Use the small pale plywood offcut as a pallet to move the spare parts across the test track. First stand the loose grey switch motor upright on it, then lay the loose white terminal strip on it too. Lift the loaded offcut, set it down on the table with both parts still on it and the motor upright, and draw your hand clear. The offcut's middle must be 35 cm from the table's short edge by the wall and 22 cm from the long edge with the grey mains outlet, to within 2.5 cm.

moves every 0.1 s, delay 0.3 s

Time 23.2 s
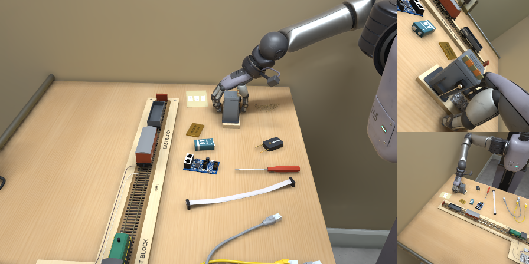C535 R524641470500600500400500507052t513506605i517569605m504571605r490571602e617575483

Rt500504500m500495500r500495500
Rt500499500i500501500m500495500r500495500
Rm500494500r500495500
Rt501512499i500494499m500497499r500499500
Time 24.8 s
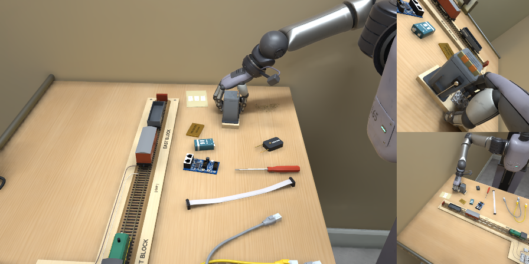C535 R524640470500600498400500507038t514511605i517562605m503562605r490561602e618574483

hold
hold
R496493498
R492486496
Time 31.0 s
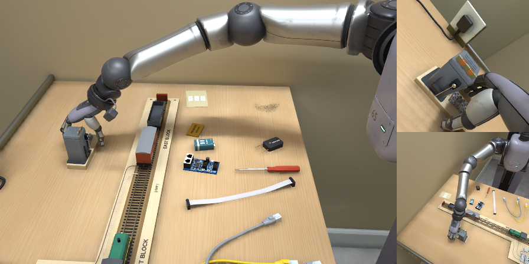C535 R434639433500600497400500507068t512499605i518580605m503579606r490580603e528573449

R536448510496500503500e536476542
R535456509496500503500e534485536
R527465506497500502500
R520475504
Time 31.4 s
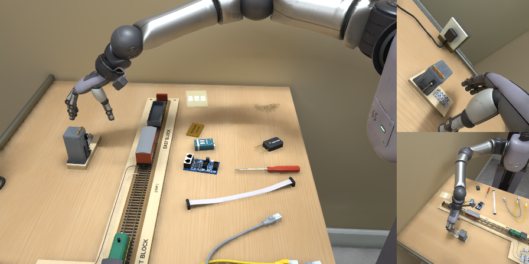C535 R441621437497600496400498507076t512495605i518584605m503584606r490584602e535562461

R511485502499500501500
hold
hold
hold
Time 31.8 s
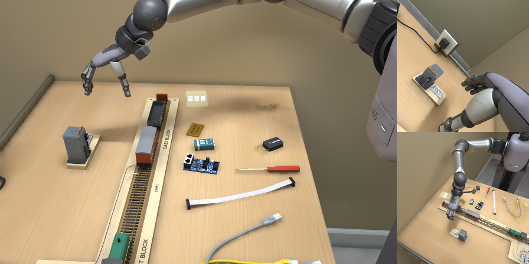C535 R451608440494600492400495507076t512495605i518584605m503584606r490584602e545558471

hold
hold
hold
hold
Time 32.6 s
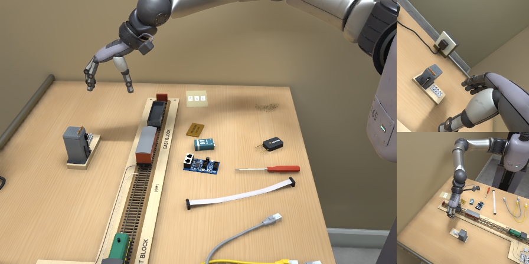C535 R452607440494599492400494508076t512495605i518584605m503584606r490584602e547557472

hold
hold
hold
hold
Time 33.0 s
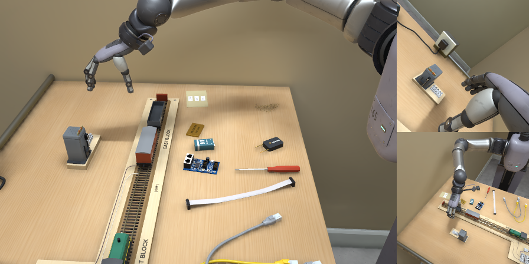C535 R452607440494599492400494508076t512495605i518584605m503584606r490584602e547557472

done
